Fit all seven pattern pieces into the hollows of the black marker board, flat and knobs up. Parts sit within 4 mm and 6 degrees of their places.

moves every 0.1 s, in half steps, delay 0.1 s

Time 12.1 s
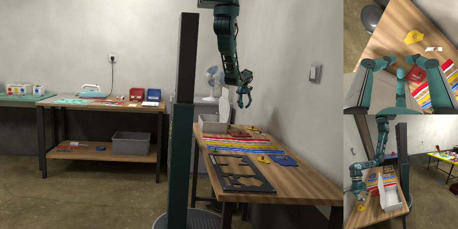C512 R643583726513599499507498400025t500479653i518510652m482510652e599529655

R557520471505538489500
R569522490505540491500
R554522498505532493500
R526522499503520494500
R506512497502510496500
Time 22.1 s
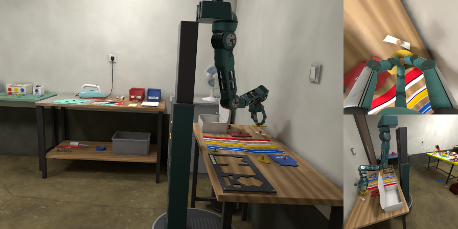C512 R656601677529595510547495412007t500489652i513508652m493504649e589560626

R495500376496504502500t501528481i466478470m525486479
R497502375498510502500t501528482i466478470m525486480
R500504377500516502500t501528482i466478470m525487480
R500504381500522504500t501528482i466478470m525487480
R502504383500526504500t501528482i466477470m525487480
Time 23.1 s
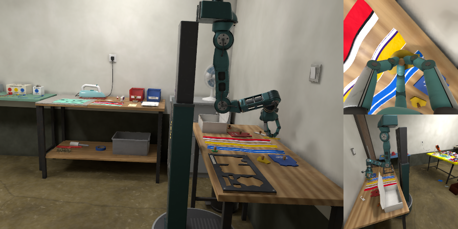C512 R654603614526597503513500401007t500489652i513508652m493504650e580561616

R494506378506540501500t501528482i466477470m525487481
R488506377506540501500t501528482i466477470m525487481
R481504375506540501500t501528481i466477469m525488481
R477502374504540502500t502528481i466477469m525488481
R471502375504540500500t502528481i466477469m525488481
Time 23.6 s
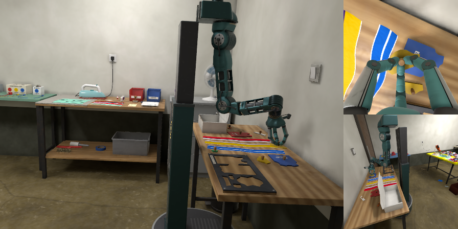C512 R650604582525597501477507403007t500489652i513508652m493504650e584560608

R465502377504538500500t502528481i466477469m525488481
R458502378504534500500t502528481i466477469m525488481
R452500381504532498500t502528481i466477469m524488481
R446500385502532498500t502528482i466477469m524488482
R441498388500530500500t502528481i466477469m524488482
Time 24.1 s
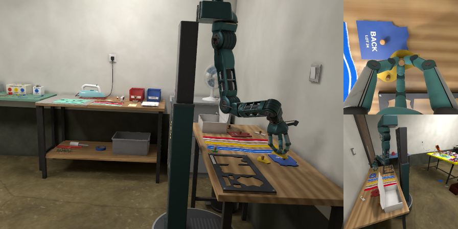C512 R639604550526596498448512415007t500489652i513508652m493504650e585557594

R433498391500526500500t502528481i466476469m524488482
R427498396500522500500t502528481i466476469m524488482
R424500400500520500500t502528481i466476469m524489482
R420498405500518500500t502528482i466476469m524489483
R413498408498516502500t502528482i466476469m524489483
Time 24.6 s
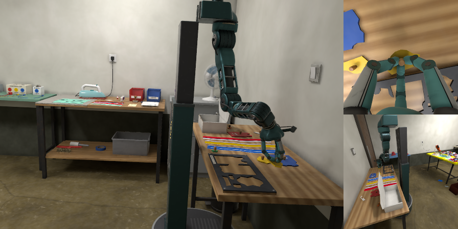C512 R620604523526596493431513428007t500489652i513508652m493504650e580550577

R407496414496512502500t502528482i466476469m524489483
R411498426496508502500t502528482i467476469m524489483
R418500439t502526484i469477472m521491486
R438508455498502502500t502527482i468477470m522490484
R462518470t502528481i466476467m523489483
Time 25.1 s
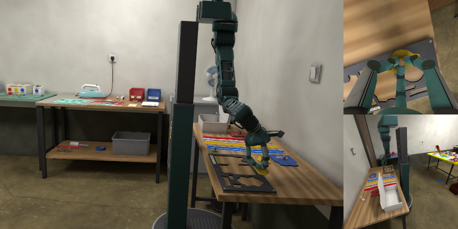C512 R597604503524596490426512434007t500489652i513508652m493504650e571539561

R482526484t502526483i468477470m521491486
R499528492500502500500t502522487i474479478m516494491
R506524497t502521488i475480480m514495492
R504512500t502521488i473479477m514495492
Rt502521488i472479477m514495492
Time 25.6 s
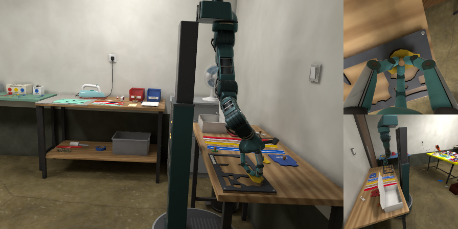C512 R594610500524597490425512435007t500488652i513508652m492504650e570534556

Rt502521488i472479477m514495492
Rt502521487i472479476m514495492
R500506502500500498500t502522487i472479476m514495492
R501514506501502494500t502522487i472478476m514495492
R501518506503502492500t502522487i472478476m514495492
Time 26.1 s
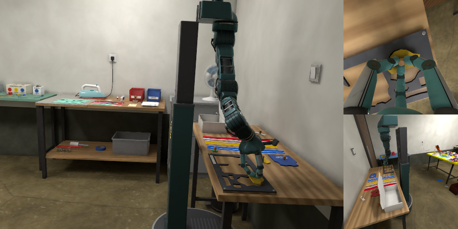C512 R595612500526596490425513435007t500488652i513507652m492504650e570534556

R498514504502502496500t502522487i472478476m514495492
R500510500t502522487i472478476m514495492
R502510502t502522487i472478476m514495492
R502506500t502522487i472478475m514495492
Rt502523486i471477474m515494491
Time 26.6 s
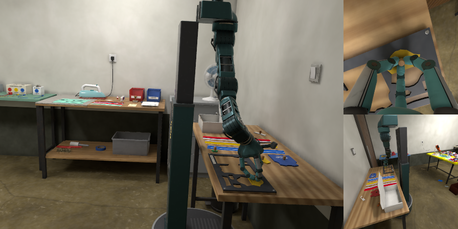C512 R595614500528596490425515436007t500488652i513507652m492504650e569531553

Rt502525484i468476470m518493488
Rt502528482i466475467m521491486
Rt502529481i466475467m523490485
Rt501516491i481485486m512495493
R500502502t500499500i499500500m500500501
Ri501500500m499501500
R502502500t500498500i501501500m498501500
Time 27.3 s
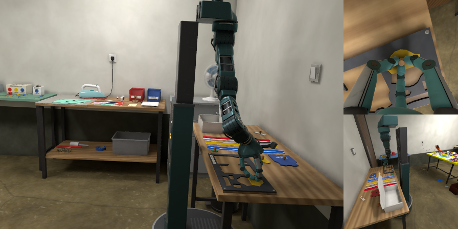C512 R594614500528596490425515436010t500487653i514508653m492505651e569531553

Rt500499499i501501499m498501499
R502500500t500498500i501501500m498501500
Rt500493500i505503500m493504501
Rm491505502
Rt500496500i502501500
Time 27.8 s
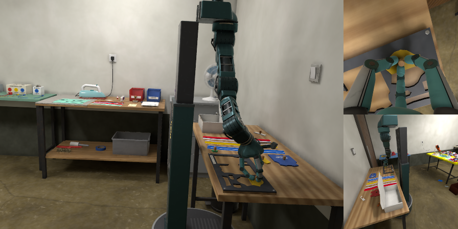C512 R595614500527596490425515436019t500482653i518510652m488507650e569531553

Rm493504503
R496494502m493504503
R492478503m493504503
R495464509m494504502
R504456514500500502500m499500500
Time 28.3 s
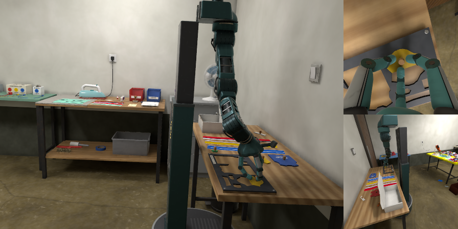C512 R594611500527596490425515436027t500479653i519511652m480512653e569536558

R521462528502500504500m502499499
R545476539503500506500m503498499
R567490553503498508500
R582498567503496510500
R588500578503494510500
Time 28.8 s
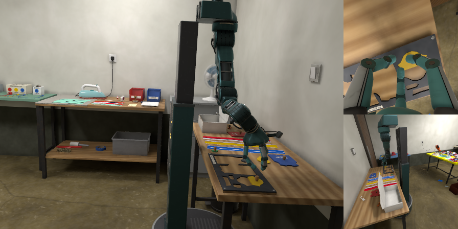C512 R604604510522597492424512436026t500479653i519511652m481511652e577547571

R589500588503494510500
R585498593503492510500
R584498595503490512500
R582498595503490512500
R582498597503492510500
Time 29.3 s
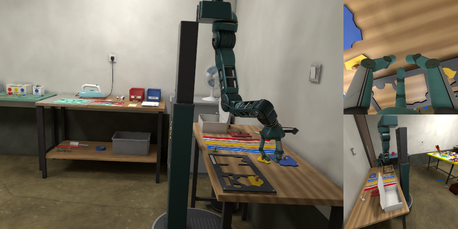C512 R627604534512599495428506431026t500479653i519511652m481511652e586555588

R580500597503494508500
R578502598503494510500
R571504594505496509500
R564508585505498507500
R550512569505500505500
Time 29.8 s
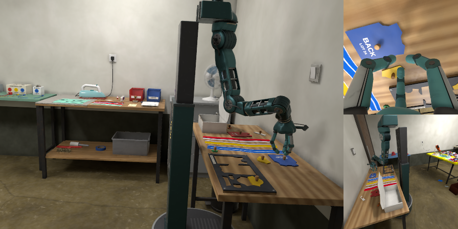C512 R647604559503600499431501427026t500479653i519511652m481511652e592557598

R532514549502500504500
R517510528
hold
hold
hold
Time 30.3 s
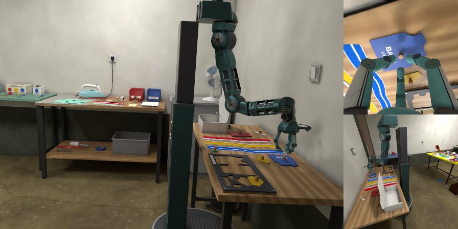C512 R653607569500600500431500427026t500479653i519511652m481511652e593557600

hold
R502520500
R502538500
R500540500
R500530500t500503500i498499500m502499500
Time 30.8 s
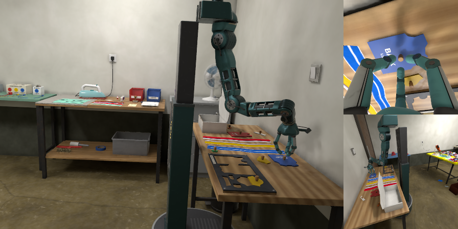C512 R653612569500600500431500427026t500479653i519511652m481511652e593557601

R500520500t500506500i496498500m504498500
R500512500
Rt500506500i496498500m504498500
Rt500506500i496498500m504498500
Rt500506500i496498500m504498500
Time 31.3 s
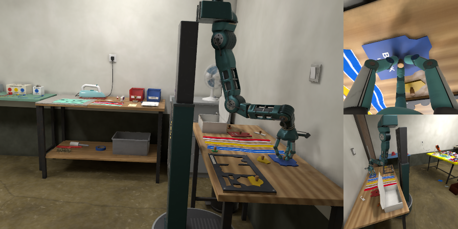C512 R653616568500600500431500427015t500486653i514508652m485508652e593557601

Rt500506500i496497500m504497500
Rt500505497i494496497m506496497
Rt500515490i481489487m520489487
R500498500t500524483i470483475m530483475
R500480500t500527482i467481472m533481472
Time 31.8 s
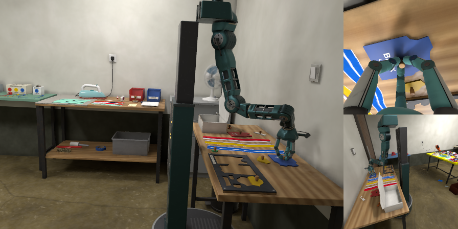C512 R653616568500600500431500427008t500491652i512507652m488507652e593557601

R498460498t500525483
R489446491500506500500i468482473
R476444483500516500500
R456458469500528500500
R437474457500540500500
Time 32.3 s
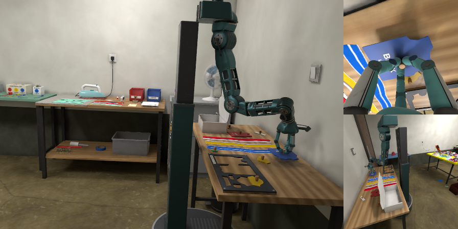C512 R650604566501600500426500433007t500492651i511507652m488507652e590558601

R417488447500552502500
R409496444500558502500
R405500445500560500500
R407502444500560500500
R409502446498562502500
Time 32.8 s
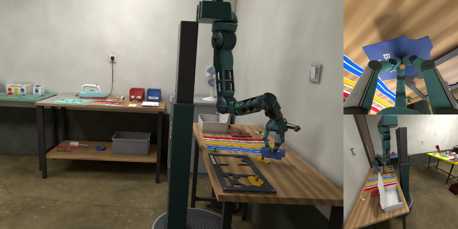C512 R627602552501600500403501476007t500492651i511507652m488507652e580560605

R409500446498562502500
R407500448498560502500
R407500448498560500500
R406500451500560500500
R406500451500560502500
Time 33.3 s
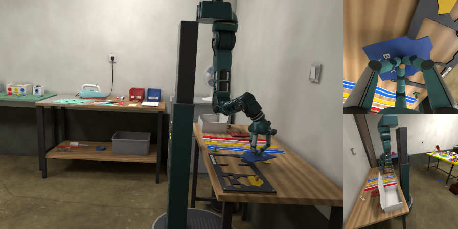C512 R603602538501600500405501531007t500492651i511507652m488507652e575561607

R414504456498554502500
R427510464498544502500
R449520476498532502500
R466530484498520502500
R483536494
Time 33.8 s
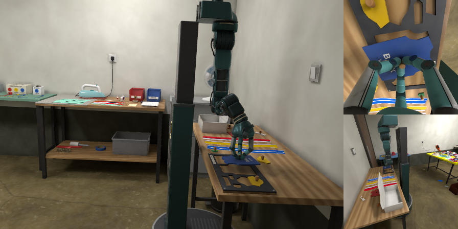C512 R584605529500600499425501566007t500492651i511507652m488507652e573560606

R496534498500502500500t500524484i467483473m533482472
R502520500i467483473m533482472
R502508500i467483473m533482472
Ri467483473m533482472
Ri467483473m533482472
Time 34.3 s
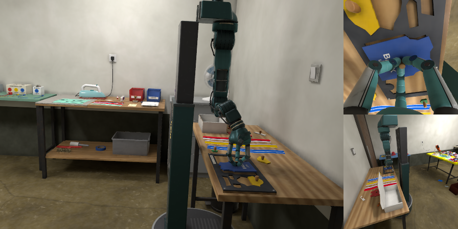C512 R583611528500600500427501568007t500492651i511507652m488507652e573560606

Ri467483473m533482472
R502504498502502502500i467483473m533482472
R505510495504504504500i467483473m533483472
R505512495i467483472m533483472
R502510498i467483472m533483472
R500510500i467483472m533483472
